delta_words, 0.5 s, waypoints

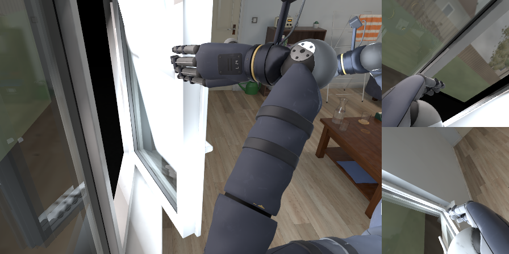R 302 256 785, -97 22 -3, 6 42 91, 96, tips 15 -12 123, 21 106 124, 4 106 125, -13 107 122, -28 104 102. L 31 132 537, -16 14 98, 98 -8 18, 96, tips 15 12 123, 21 -106 124, 4 -106 125, -13 -107 122, -28 -104 102. Camera 1739, 1 50 86, 100 -1 0

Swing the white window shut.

L right 8 down 36 away 29 tipnear 6 ccw 3 tipleft 8
